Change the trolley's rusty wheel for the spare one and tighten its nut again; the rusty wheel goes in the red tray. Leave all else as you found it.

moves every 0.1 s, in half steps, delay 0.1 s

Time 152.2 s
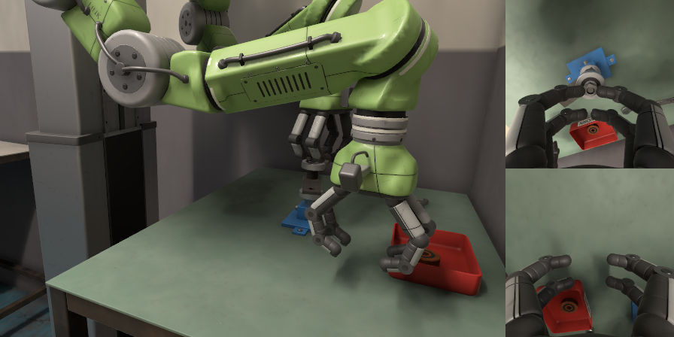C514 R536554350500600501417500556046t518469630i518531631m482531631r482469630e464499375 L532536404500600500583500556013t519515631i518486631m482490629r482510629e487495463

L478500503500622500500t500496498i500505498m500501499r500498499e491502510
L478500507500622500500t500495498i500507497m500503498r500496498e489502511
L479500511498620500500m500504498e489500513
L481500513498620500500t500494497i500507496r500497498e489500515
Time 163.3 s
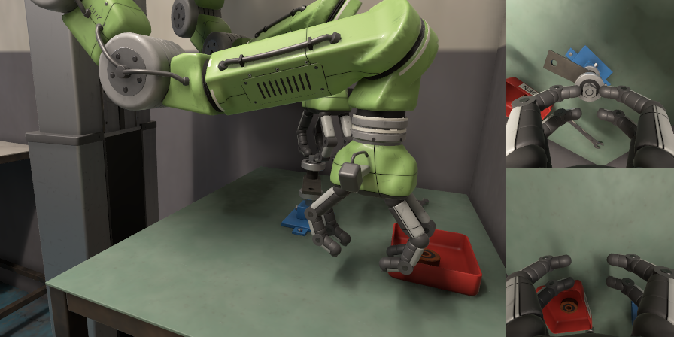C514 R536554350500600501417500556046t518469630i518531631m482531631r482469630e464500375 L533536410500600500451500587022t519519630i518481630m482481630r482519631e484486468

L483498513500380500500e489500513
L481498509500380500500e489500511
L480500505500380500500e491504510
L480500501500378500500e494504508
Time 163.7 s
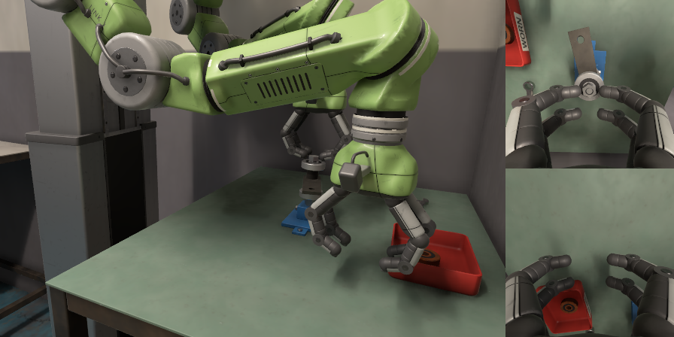C514 R536554350500600501417500556046t518469630i518531631m482531631r482469630e464499375 L530536412500600500404500529022t519519630i518481630m482481630r482519631e482487470

L480500499500384500500e496498506
L484498495500400500500e498498502
L488498495500426500500e500502500
L492500498500458500500e500502498
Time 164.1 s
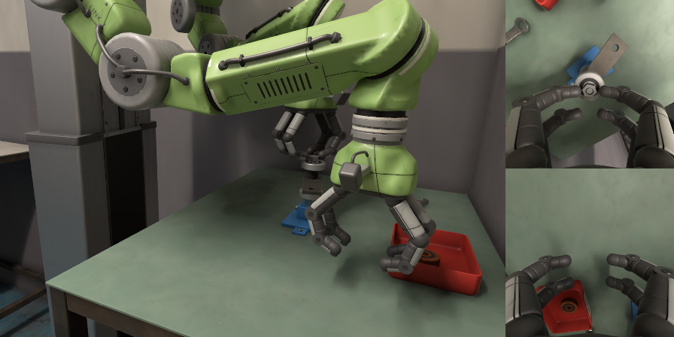C514 R536554350500600500417500556046t518469630i518531631m482531631r482469630e464500375 L527536412500600500413500450022t519519630i518481630m482481630r482519631e481487472

Le500500500
hold
hold
hold
L498498502500502500500t499495500i500504500m500505500r500495500
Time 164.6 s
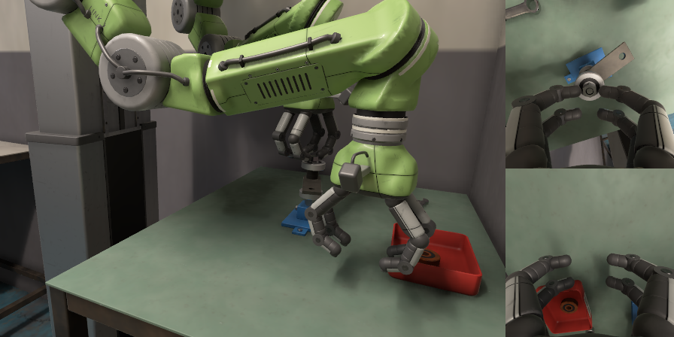C514 R536554350500600501417500556046t518469630i518531631m482531631r482469630e464500375 L526536411500600500424500435022t519519630i518481630m482481630r482519631e481487472

L500498502500506500500
L502498504500522500500i500504500r500495500
L504500504500540500500t500502500m500501500r500499500
L508500504500572500500t500495496i500510494m500510494r500490494
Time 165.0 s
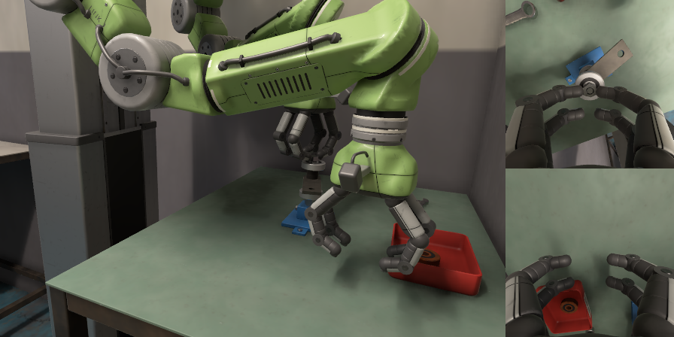C514 R536554350500600501417500556046t518469630i518531631m482531631r482469630e464500375 L526536412499600500418500443015t518515631i518484630m482486630r482514631e481487472

L514500505500598500500t500487491i500520487m500519487r500481487
L516500503500610500500t500485490i500523484m500521485r500479485
L516498501500614500500i500523485m500514491r500486491
L516498497500616500500t501485492i500522486m500513493r500487493
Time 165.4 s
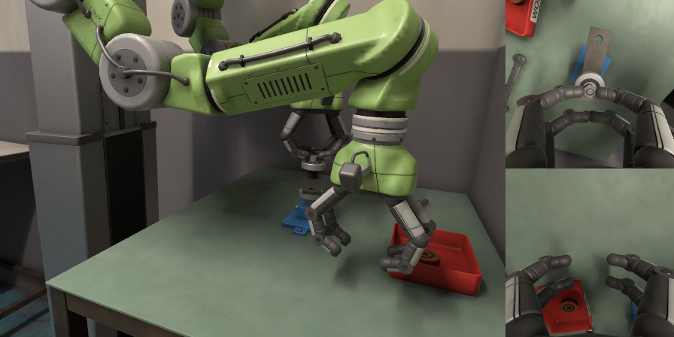C514 R536554350500600500417500556046t518469630i518531631m482531631r482469630e464500375 L530536412499600500400499509013t518514629i518485629m482494625r482506625e482490470

L514498493500616500500t501487493i500521488m500511495r500488494
L513498489498614500500t501488494i500518490m500509496r500490495
L509500486498614500500t500491495i500515492m500506497r500494497
L505500484500614498500t500493497i500511494m500503499r500497499e511506487
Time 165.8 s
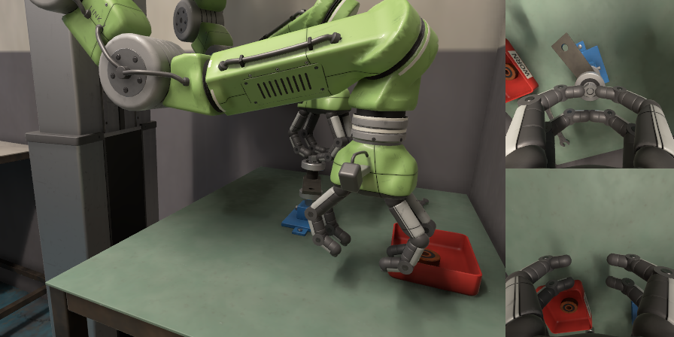C514 R536554350500600500417500556046t518469630i518531631m482531631r482469630e464500375 L533536411500600500440500580013t519514630i518485630m482494626r482506627e485493467

L503500482500614498500t500495498i500509496m500500501r500500501e509500486
L499500482500614500500t500497499i500506497m500498502r500502501e509500486
L495500482500614500500t500498499i500505498m500497502r500503501e507504488
Re500500500 L491500483500614500500i500504498m500497501r500503501e505506490
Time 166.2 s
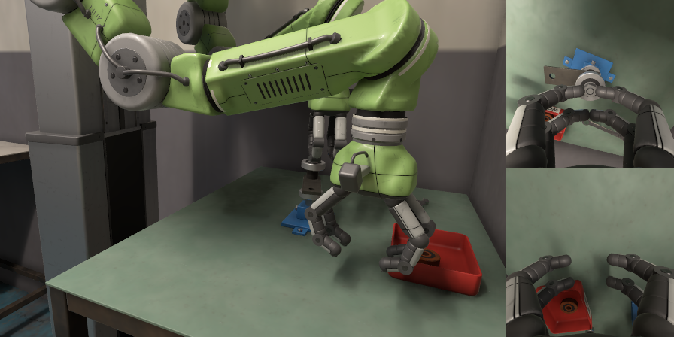C514 R536554350500600500417500556046t518469630i518531631m482531631r482469630e464500375 L534536407500600500518500598013t519515631i518486631m482493628r482507628e487494465

L487500485500614500500t500498499i500502498m500497501r500503501e502502494
L485500487500614500500t500498499i500502499m500497501e498500498
Re500498500 L482500491500614500500i500503498m500499500r500501500e498504500
L480500495498614500500t500495498i500506497m500502499r500497499e496502502
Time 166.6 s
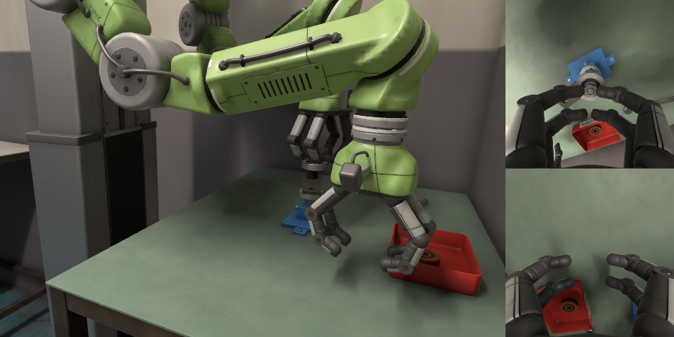C514 R536554350500600500417500556046t518469630i518531631m482531631r482469630e464499375 L532536404500600500585500553014t519515630i518485630m482490629r482510629e487495463

L480500497498614500500t500494498i500508496m500505498r500495498e494500506
L480500501500614500500t500493497i500509495m500506497r500495497e494500508
L480500505500614500500t500494497i500508496m500504498r500497498e492502508
L481500509500614500500t500495498i500507497m500501500r500499500e491500512
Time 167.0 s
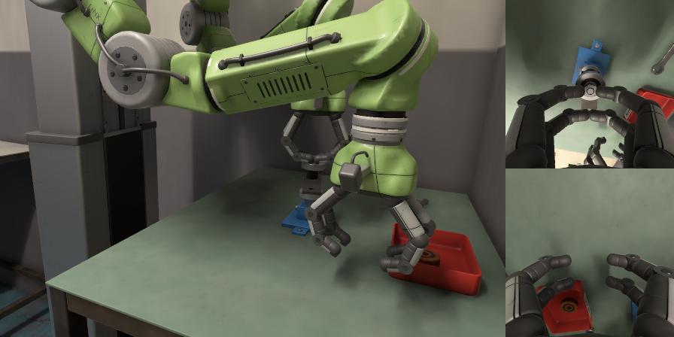C514 R536554350500600501417500556046t518469630i518531631m482531631r482469630e464499375 L528536403500600500596500474013t519515630i518486630m482493627r482507627e486495464

Re502506500 L483500511500614500500t500496498i500506497m500499500r500500501e489498513
L485500515500616500500m500499501r500501501e489496515
L489500517500612500500t500497499i500505498m500498501r500502501e491502514
L493500516500594500500t500498499i501504498m500498501
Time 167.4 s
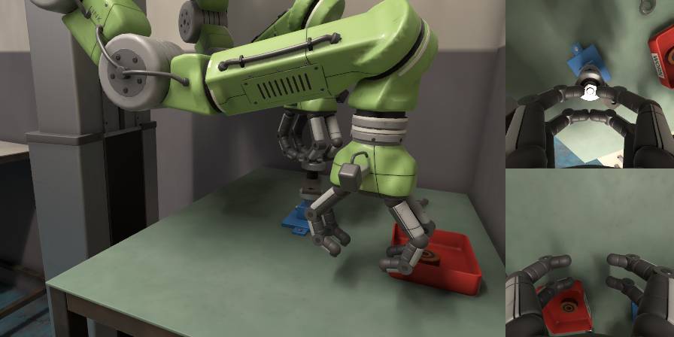C514 R536554350500600501417500556046t518469630i518531631m482531631r482469630e464500375 L525536406500600500545500411013t519515630i518486630m482492628r482507628e484495467

L495500512500570500500r500502501
L496500506500538500500i501503498
L498500504500514500500t500497499i501504498r500501500
Li501505498m500501500r500499500
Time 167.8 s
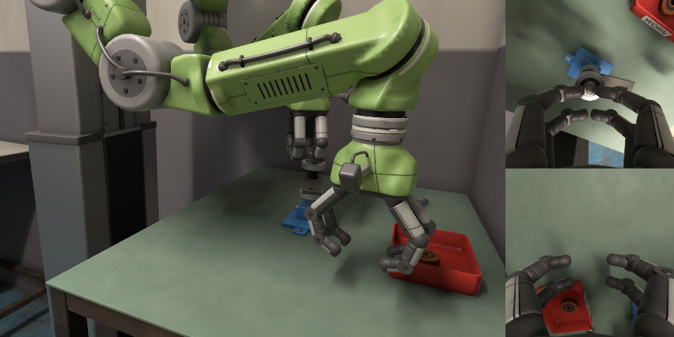C514 R536554350500600501417500556046t518469630i518531631m482531631r482469630e464500375 L524536407500600500504500400014t519515630i518485630m482491629r482509629e483496468

Lt500496498i501506497m500502499r500498499
Lt500497499i501505498
Lt500499500i500502500m500500499r500500499
L498500500500498500500t500501500i500499500m500498500r500502500
L498500500500496500500t500502500i500498500m500497501r500503501
L498500500498490500500t500502500i500498500m500496501r500504501
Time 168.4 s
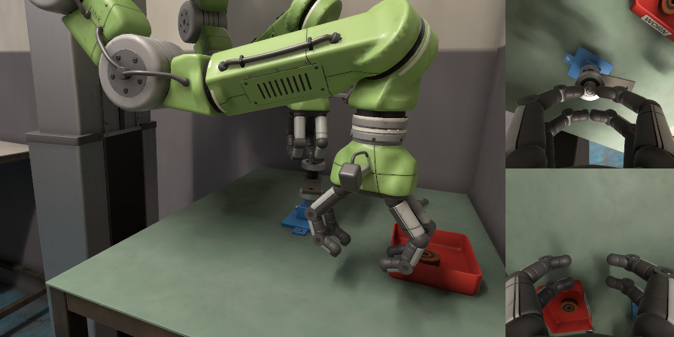C514 R536554350500600500417500556046t518469630i518531631m482531631r482469630e464500375 L524537407500600500505500400015t519516631i518484631m482491628r482509628e483496468

L500498496498472500500t500503500i500497500m500496501r500504501
L502498494500450500500t500504500i500496500m500495501r500505501
L503498490500422500500t500502500i500498500m500494501r500506501
L505500486500400500500m500495501r500506501
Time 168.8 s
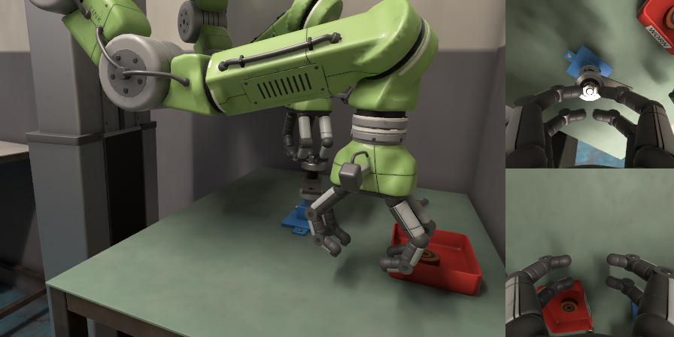C514 R536554350500600500417500556046t518469630i518531631m482531631r482469630e464500375 L525537407500600500525500403021t519519630i518482631m482487629r482513629e483495468

L509500486500390500500m500496501
L511498491500386500500
L514498495500384498500
L516498497500386498500
